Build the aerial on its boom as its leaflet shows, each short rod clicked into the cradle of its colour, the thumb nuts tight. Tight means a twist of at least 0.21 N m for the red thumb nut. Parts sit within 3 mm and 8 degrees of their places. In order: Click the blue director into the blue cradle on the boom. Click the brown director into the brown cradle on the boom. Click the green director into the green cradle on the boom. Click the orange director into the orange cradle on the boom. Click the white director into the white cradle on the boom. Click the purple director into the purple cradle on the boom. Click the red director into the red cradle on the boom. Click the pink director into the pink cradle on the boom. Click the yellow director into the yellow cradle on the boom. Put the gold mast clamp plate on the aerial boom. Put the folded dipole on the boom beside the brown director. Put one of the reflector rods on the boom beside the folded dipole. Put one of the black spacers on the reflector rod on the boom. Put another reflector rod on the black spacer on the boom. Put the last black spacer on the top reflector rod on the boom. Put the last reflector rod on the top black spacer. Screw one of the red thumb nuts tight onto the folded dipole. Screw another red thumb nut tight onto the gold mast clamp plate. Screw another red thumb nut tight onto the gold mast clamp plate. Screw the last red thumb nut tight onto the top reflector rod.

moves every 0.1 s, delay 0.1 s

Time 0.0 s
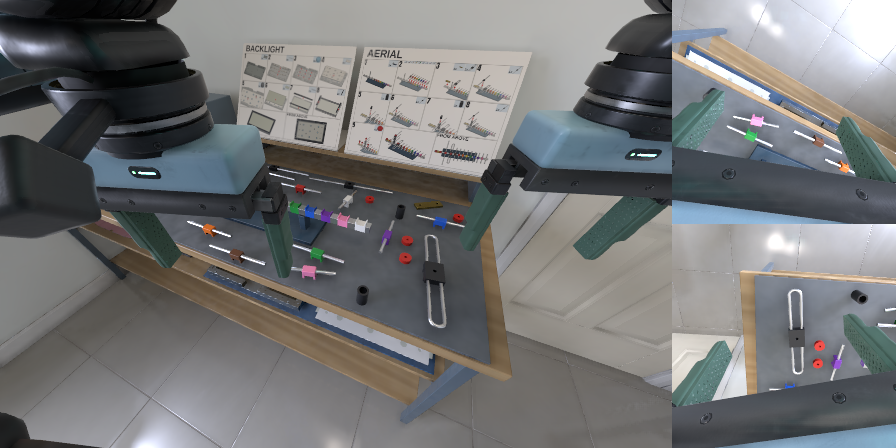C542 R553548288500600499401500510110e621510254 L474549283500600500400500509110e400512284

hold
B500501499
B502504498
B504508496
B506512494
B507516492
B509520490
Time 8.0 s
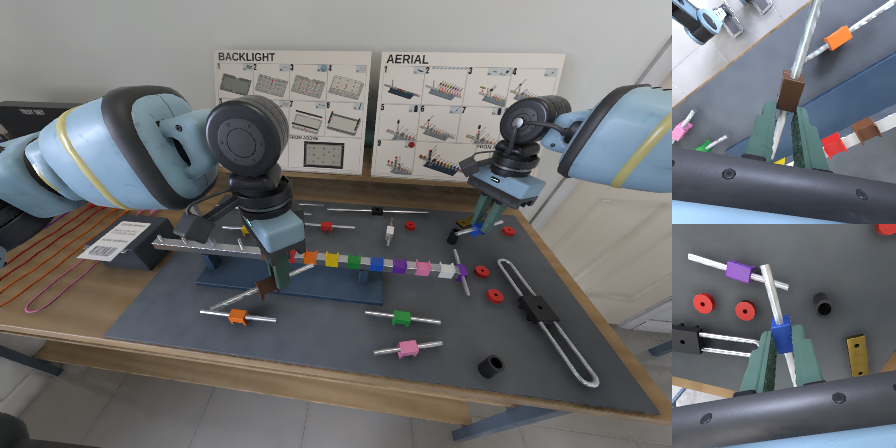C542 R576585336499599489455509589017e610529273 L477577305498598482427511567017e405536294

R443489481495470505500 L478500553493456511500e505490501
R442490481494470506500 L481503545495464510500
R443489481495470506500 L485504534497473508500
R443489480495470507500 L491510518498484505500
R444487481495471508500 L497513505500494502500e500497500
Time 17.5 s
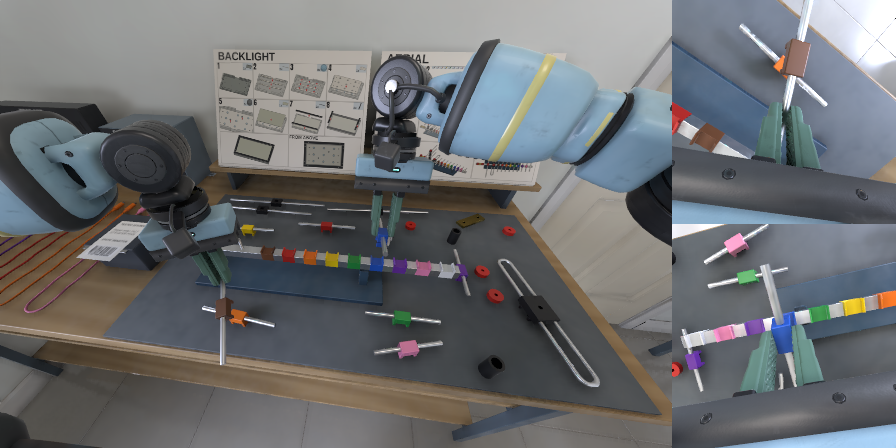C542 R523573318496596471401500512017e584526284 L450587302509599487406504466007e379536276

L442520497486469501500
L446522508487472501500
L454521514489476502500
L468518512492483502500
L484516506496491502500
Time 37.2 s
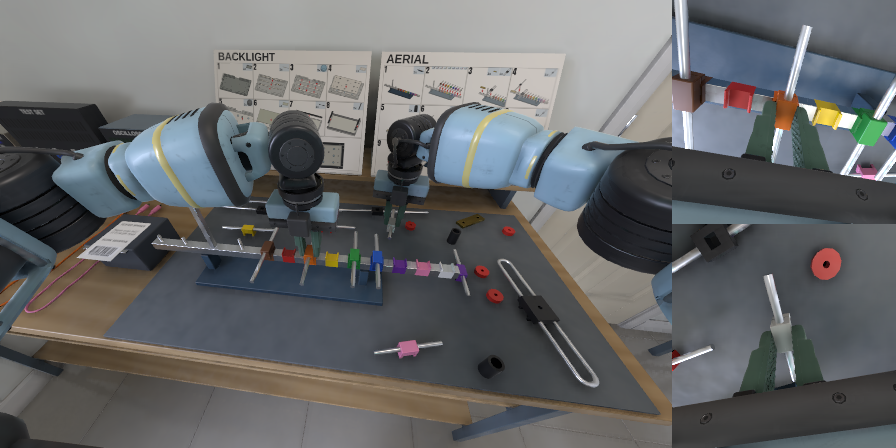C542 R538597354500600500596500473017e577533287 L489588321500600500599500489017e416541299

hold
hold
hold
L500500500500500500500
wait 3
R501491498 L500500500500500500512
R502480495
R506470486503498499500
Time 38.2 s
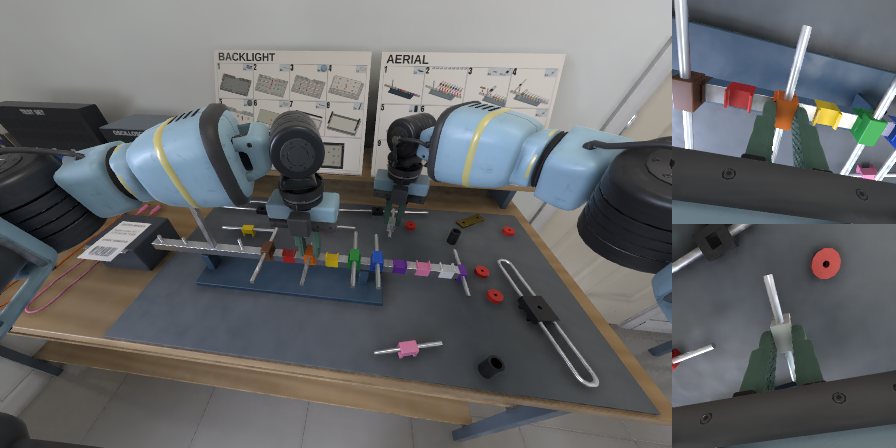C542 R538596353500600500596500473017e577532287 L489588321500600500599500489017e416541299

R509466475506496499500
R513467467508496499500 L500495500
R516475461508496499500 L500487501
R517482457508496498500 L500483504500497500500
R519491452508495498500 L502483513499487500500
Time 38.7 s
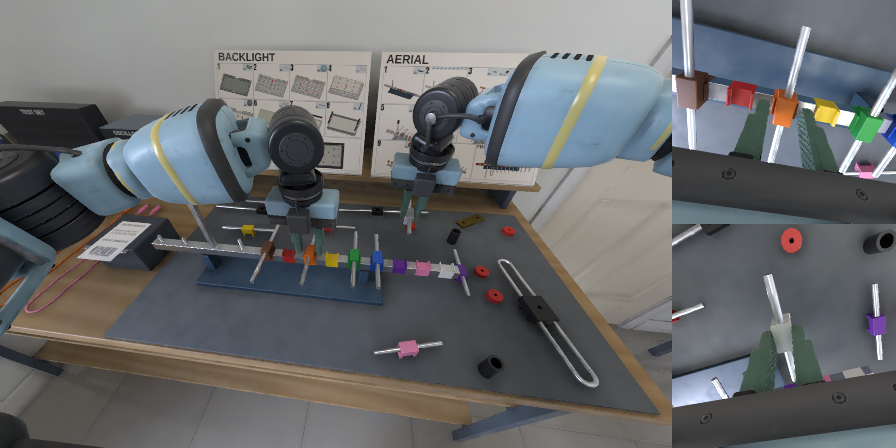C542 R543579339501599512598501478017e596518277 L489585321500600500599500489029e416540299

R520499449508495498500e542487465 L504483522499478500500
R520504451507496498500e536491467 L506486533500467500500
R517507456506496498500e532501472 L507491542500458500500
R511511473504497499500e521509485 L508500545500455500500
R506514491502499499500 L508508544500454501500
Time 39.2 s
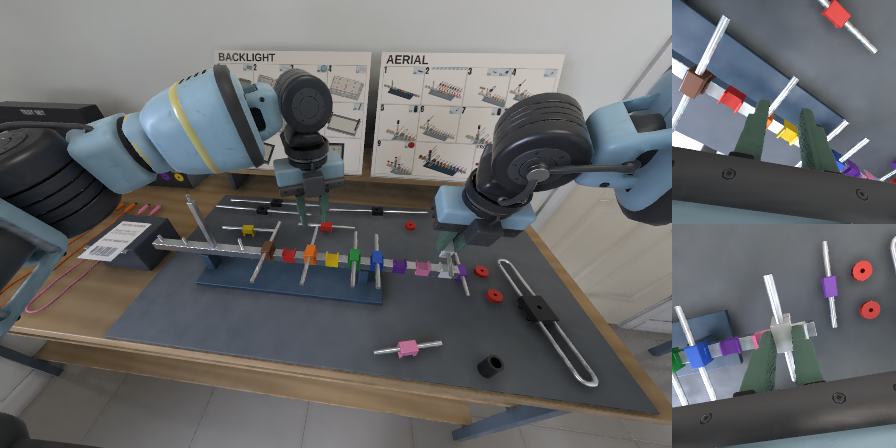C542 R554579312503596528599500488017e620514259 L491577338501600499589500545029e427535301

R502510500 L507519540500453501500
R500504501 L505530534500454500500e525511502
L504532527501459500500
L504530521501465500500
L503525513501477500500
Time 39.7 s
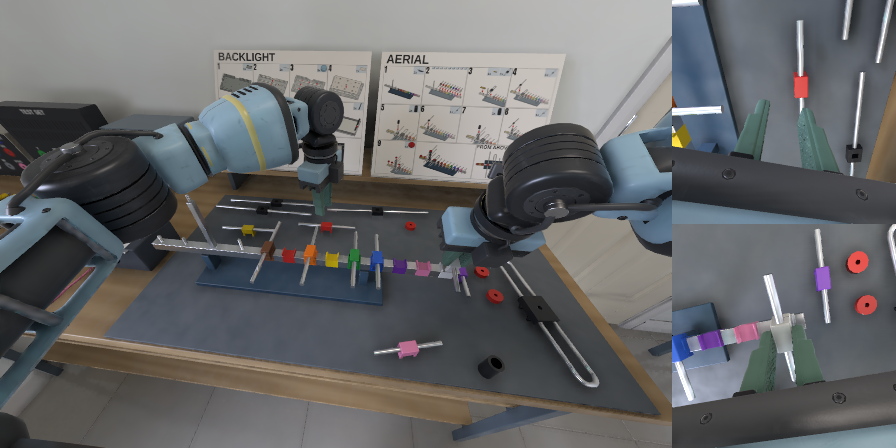C542 R555582311504596529599500488017e620515259 L494588355500600499533501594029e440539302

L501519507501489500500
L500510503500496500500
L500504501
hold
hold
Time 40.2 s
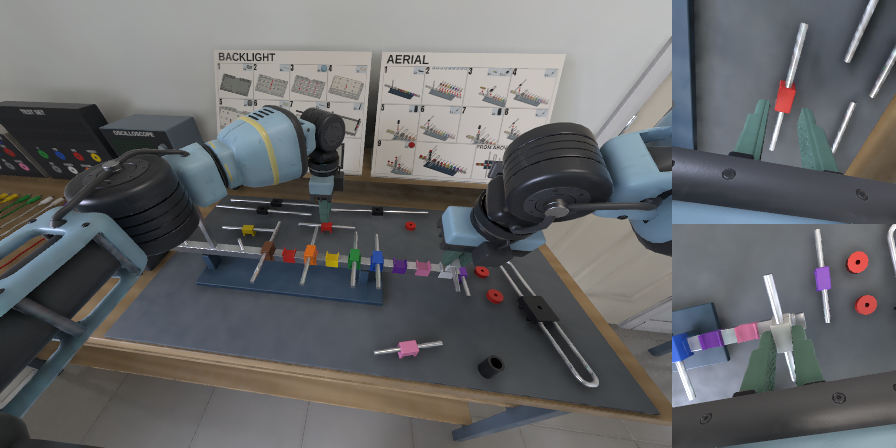C542 R555582311504596529599500488017e620515259 L495596359500600500510500599029e444544302

R500504499 L501508500
R500508499500499500500 L502516501
R500509499 L501520501
R501508500 L500518500
R501505502499500500500 L500512500
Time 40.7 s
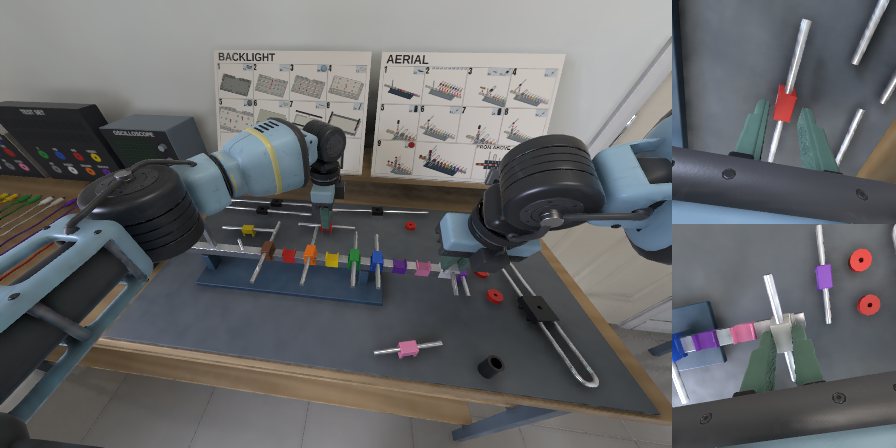C542 R555586311503596529599500489017e620517259 L495604359500600500511500599029e444548302

R500502504496500501500 L500506500500500500471
R501501505487500502500
R501502505480500502500
R500507504482500502500
R500512501489500502500
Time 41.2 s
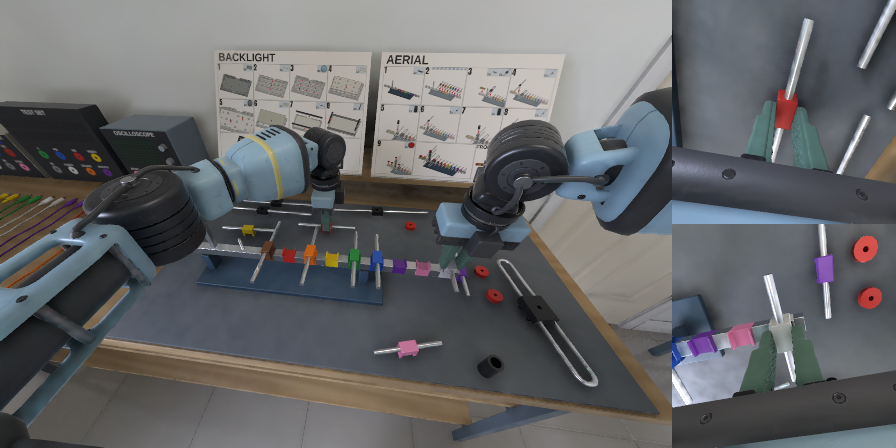C542 R555587313500600504599500488017e617520265 L495605359500600500511500599017e444549302

R500514500495500501500 L500499500
R500518500 L500498500
R501519500 L500493501
R501518500 L500487502
R501510500e499501501 L501484503
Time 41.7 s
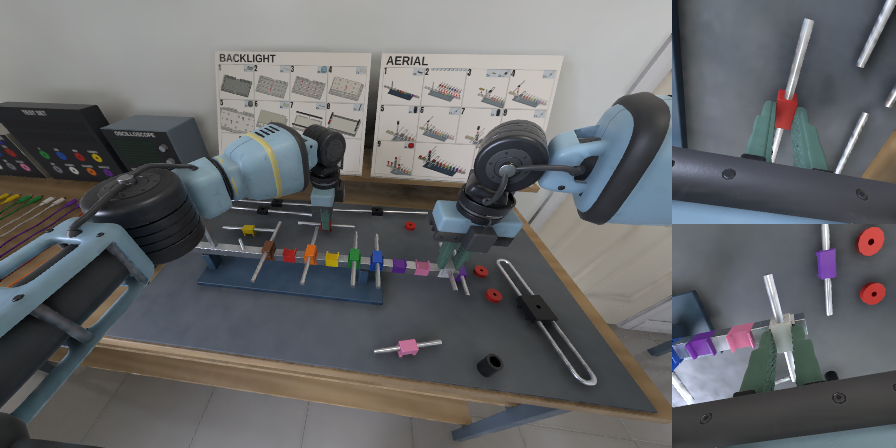C542 R555588313499600501599501488017e616521266 L495602360500600500511500599017e444547303

R501502500e500498499 L501485502
R500500500e499498500 L501490501
hold
hold
hold
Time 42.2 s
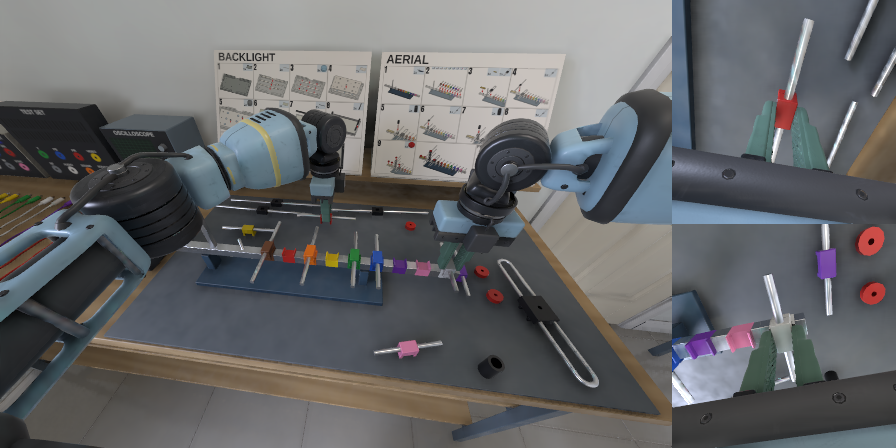C542 R555588313499600500599501488017e616520265 L495597359500600500511500599017e444545302

hold
hold
R500500500500500500512
hold
hold
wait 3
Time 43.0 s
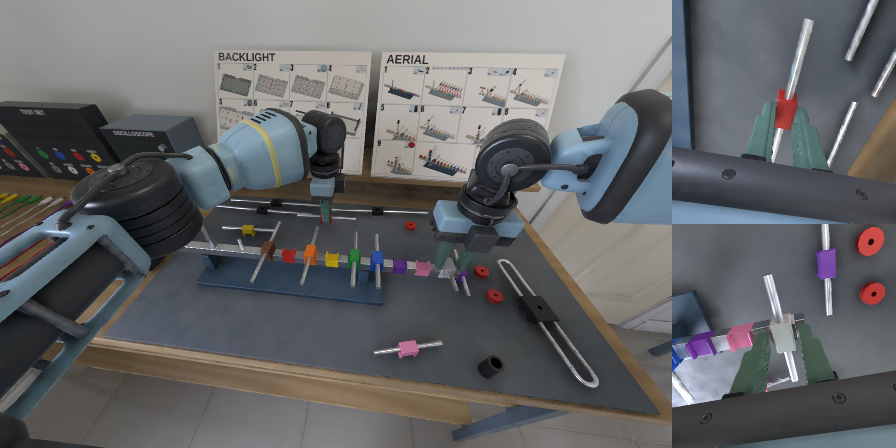C542 R555588313499600500599501488029e616520265 L495597359500600500511500599017e444545302

R501496500
R501488500
R507480504
R518476510
R526484515499501500500
R528502516499502500500
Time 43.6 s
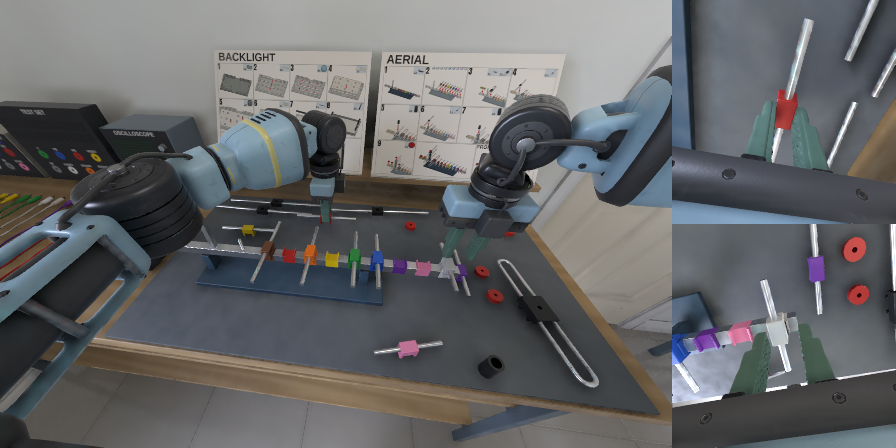C542 R559580315500600500599501488029e617518263 L495597359500600500511500599017e445545302

R525523515500502499500
R520539512500502499500e505515502
R513540507
R506529504
R502516502501501500500
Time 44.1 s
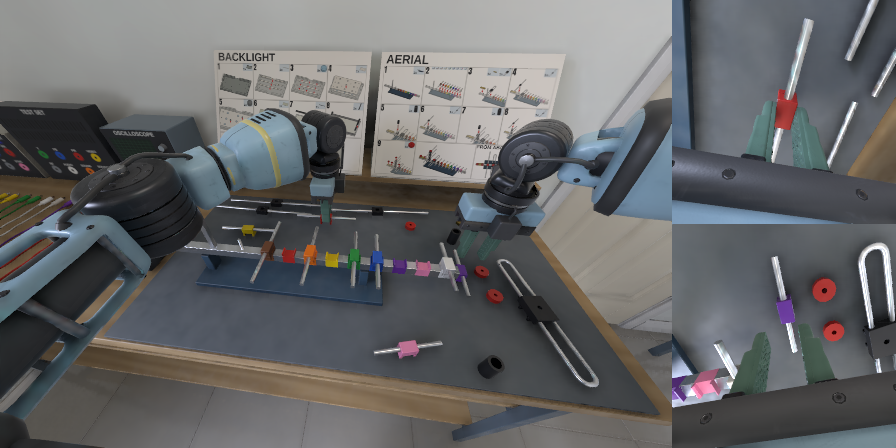C542 R571594322500600499599500485029e620525263 L495597359500600500511500599017e444545302

hold
R500501499500500500500
hold
hold
R500509499
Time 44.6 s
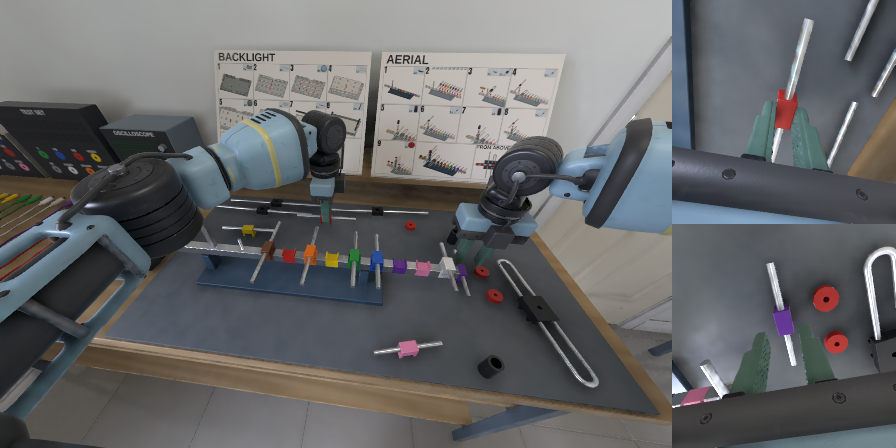C542 R572596322500600500599500484029e620526264 L495597359500600500511500599017e444545302

R500517499500501500500
R500520499
R500518500
R500513500
R500505500500500500471
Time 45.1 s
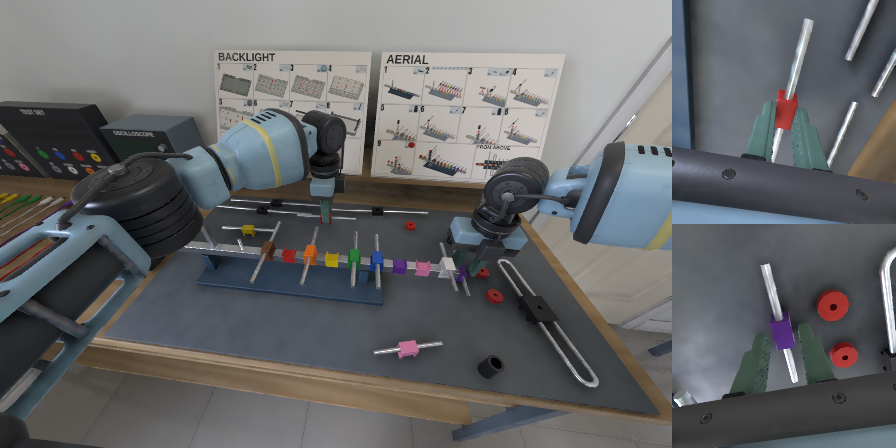C542 R572605321500600500599500484029e620530265 L495597359500600500511500599017e444545302

hold
R499500500
hold
hold
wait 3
R500498500
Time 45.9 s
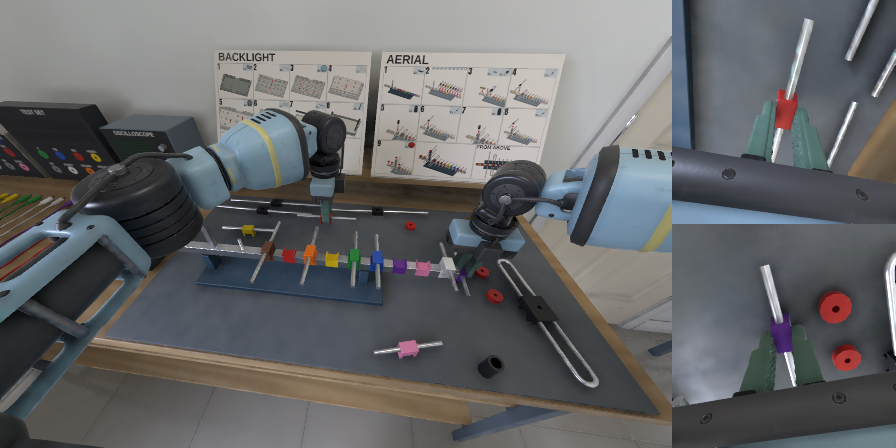C542 R571605322500600500599500484017e620530265 L495597359500600500511500599017e444545302

R500491500
R499482500501500500500
R494468499503500500500
R488456497504499499500e498476493
R482449496506499499500e495472493
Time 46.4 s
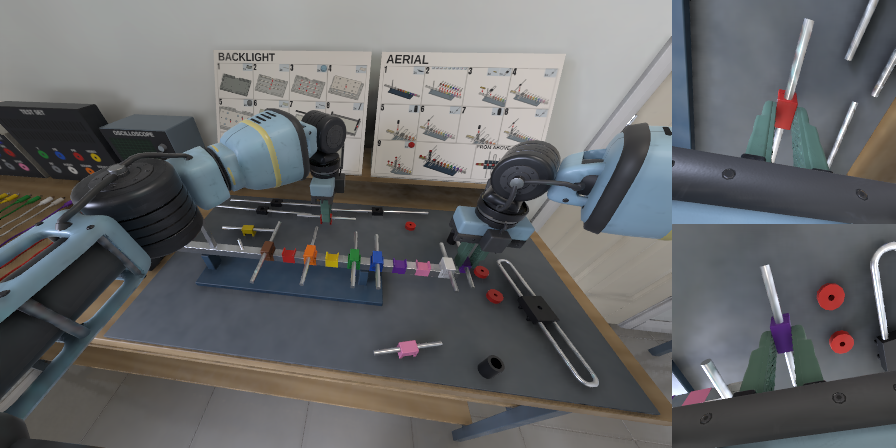C542 R569592321500600504599500484017e620524263 L495597359500600500511500599017e444545302

R477449494507499499500e493473494 Le499496500
R469455492508499499500
R461464491509498499500
R453484489509498499500
R449503488508499499500
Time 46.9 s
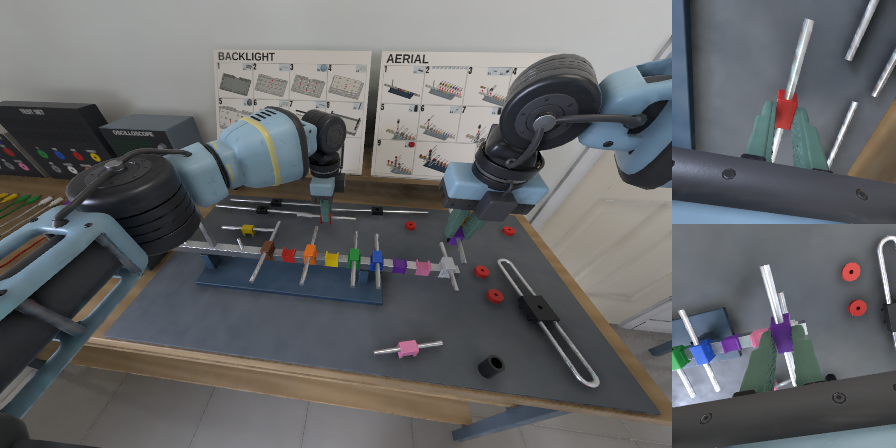C542 R553571317502598518599500487017e615512262 L495597359500600500511500599017e444544302

R453517489507499499500e471491517
R462523491506499499500
R478522496504499500500
R492518501
R499510502
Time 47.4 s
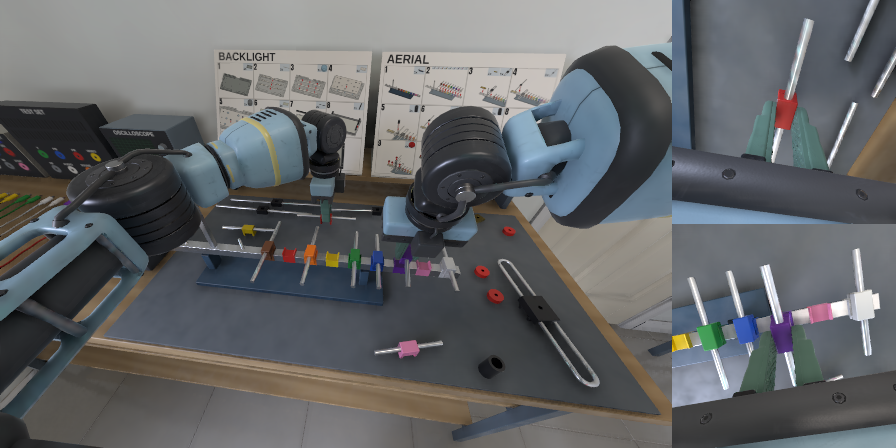C542 R533581313504596528599500488017e602510270 L495597359500600500511500599017e444544302

R500503501
hold
hold
R500504500501500500500
R500508500501500499500
R500509500
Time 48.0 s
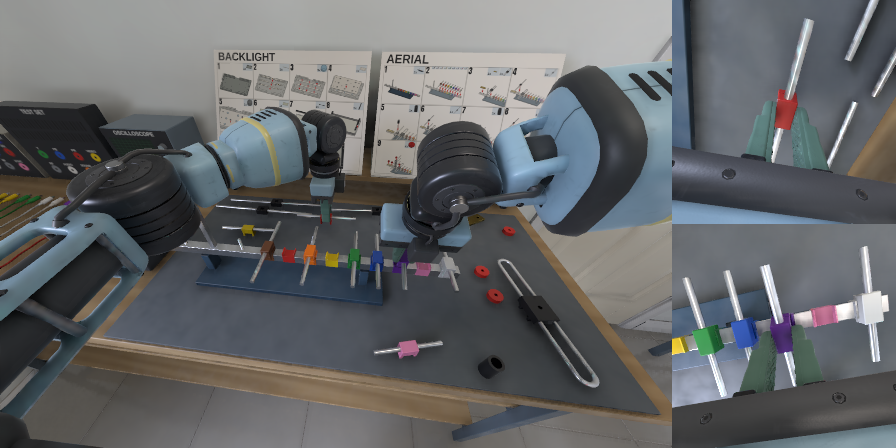C542 R533583313504596529599500488017e602511271 L495597359500600500511500599017e444544302

R500507500
R500504502499500501500
R500502504496500501500
R501502505487500501500
R501503505479500502500
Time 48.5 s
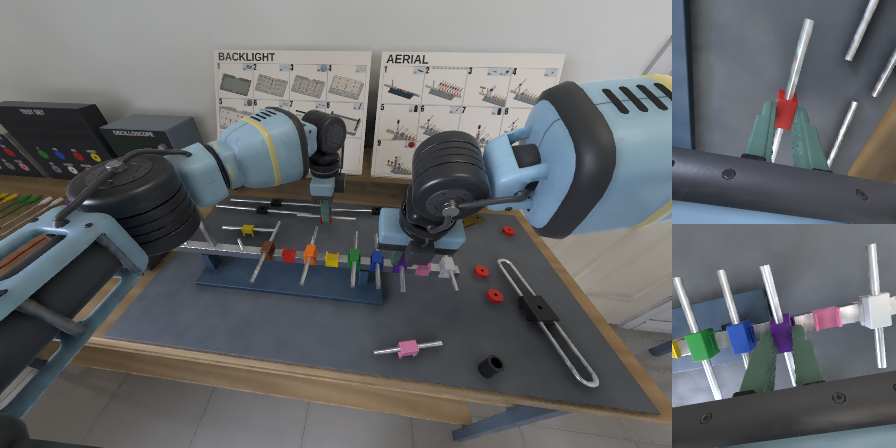C542 R533586314503597524599499488017e601513272 L495597359500600500511500599017e444544302

R500507504482500503500
R500512502490500502500
R500514501496499501500
R500516501
R500517501
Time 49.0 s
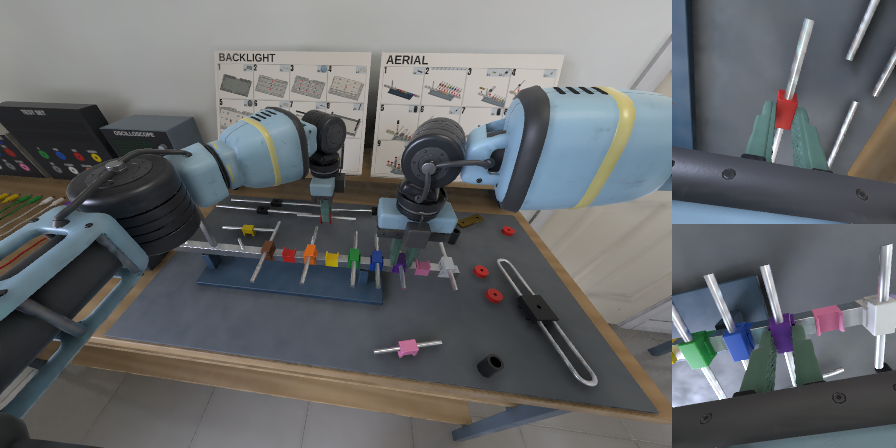C542 R533588316501600501599500489017e599519277 L495597360500600500511500599017e444544302

R500516501
R500508501e500500500
R500500501500500500500
R500498501
hold
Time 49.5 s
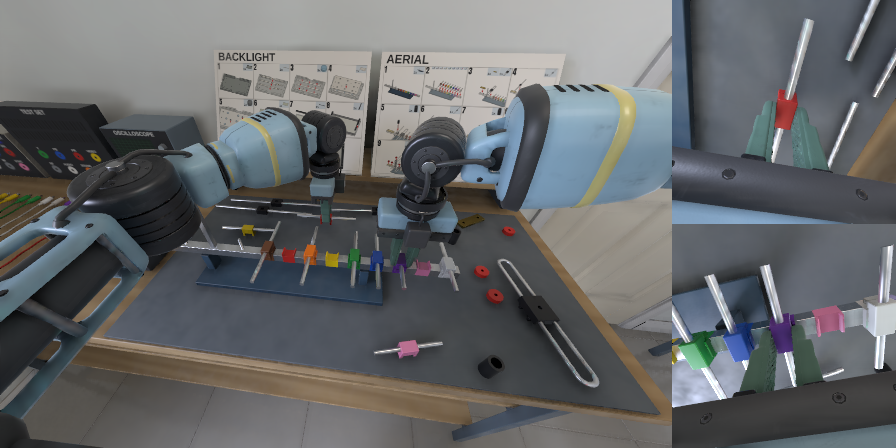C542 R533588315501600500599499489017e599518276 L495597359500600500511500599017e444544302

hold
hold
R500500500500500500510
hold
hold
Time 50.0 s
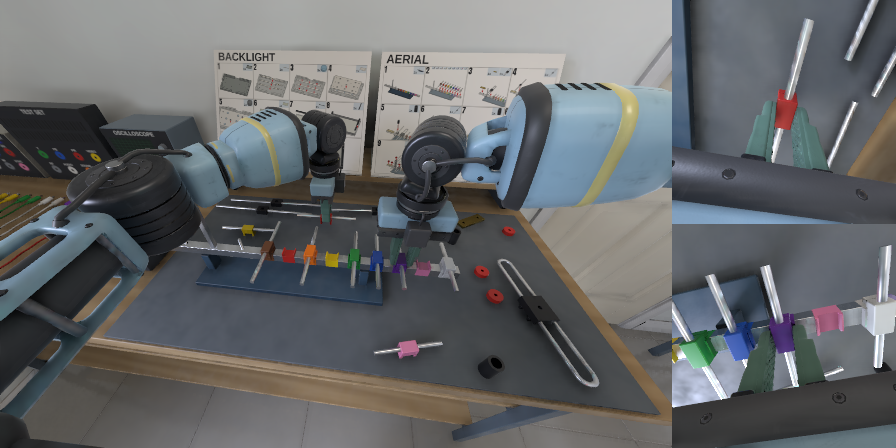C542 R533588315501600500599499489027e599518276 L495597359500600500511500599017e444544302

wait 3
R500499500
R500495501
R500491501500500500473
R500493500
hold
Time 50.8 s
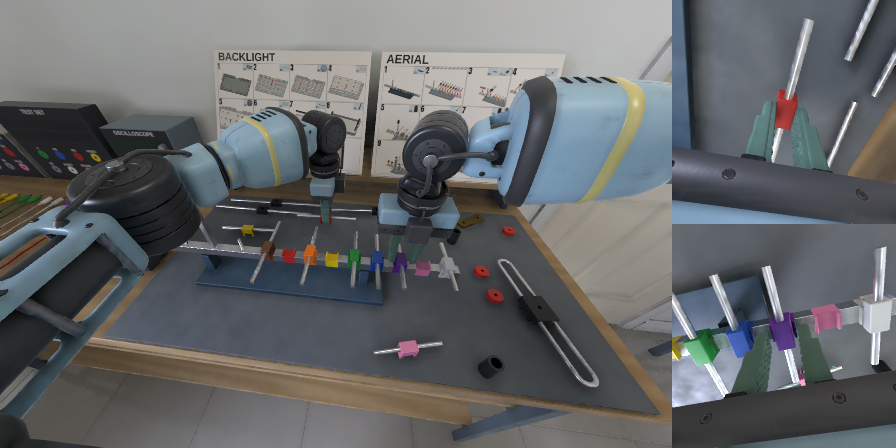C542 R533585315500600500599500489014e599517276 L495597359500600500511500599017e444544302

hold
hold
hold
R500501500
R500502500
R500503500
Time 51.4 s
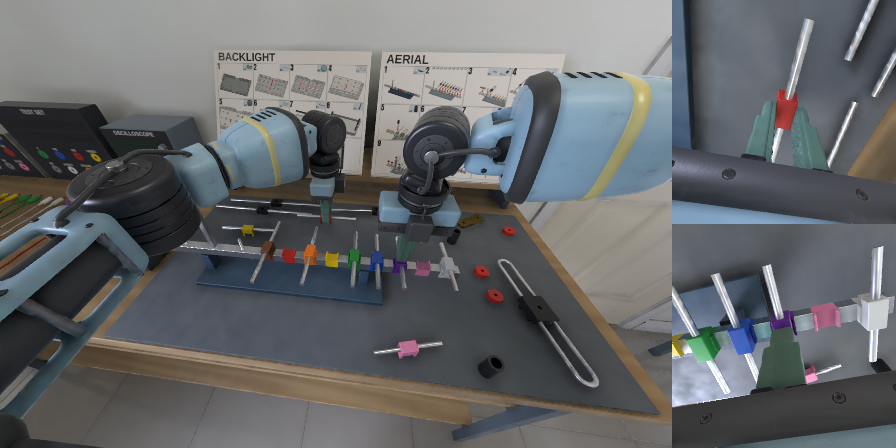C542 R533585315501600500599500489000e599517276 L495597359500600500511500599017e444544302

R500507500
R500511500
R500517500
R500522500
R500523500
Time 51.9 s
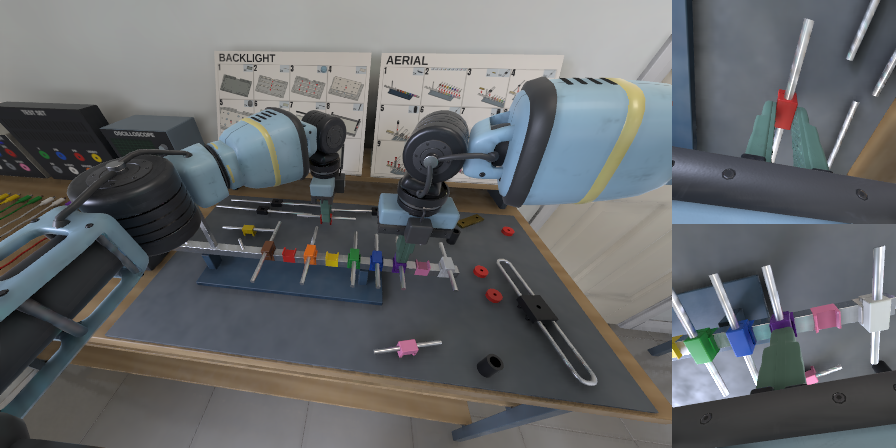C542 R533586316500600501599500489000e599518277 L495597360500600500511500599017e444544302

R500521500
R500510500
R500500500
R500498500
R500497500
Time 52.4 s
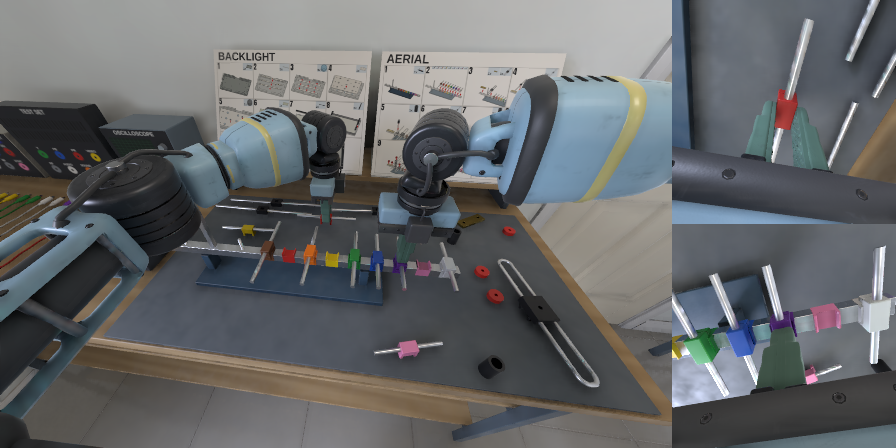C542 R533585315501600500599499489000e599518276 L495597359500600500511500599017e444544301

hold
hold
R500498500500500500520 L499491500500501500500
R500495500 L498480497501504500500
R500488500 L496469490503516500500
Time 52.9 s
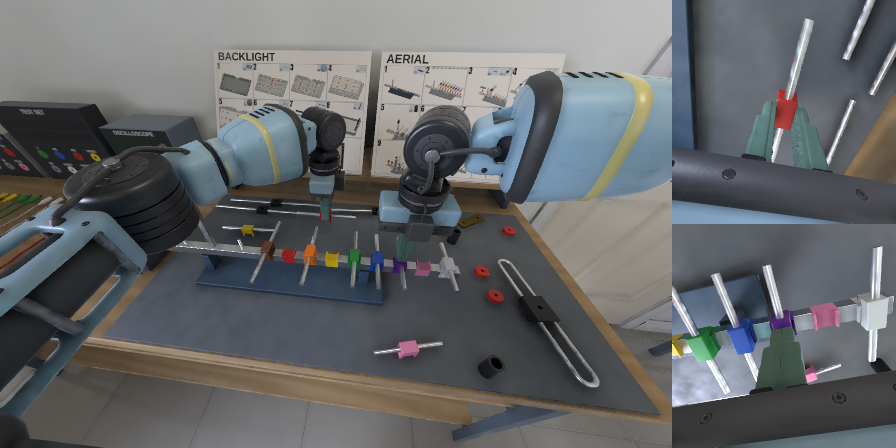C542 R533584315501600500599499489013e599517275 L495593359500600501513499599017e443541301

R500484498500498500500 L492463482506528501500
R499484491500489500500e503491494 L488457475508538501500
R499488482500479500500e507493493 L485458469508544502500
R500493475500469500500e511498493 L483469462508545504500
R500498471500463500510e512502494 L481482457508544506500
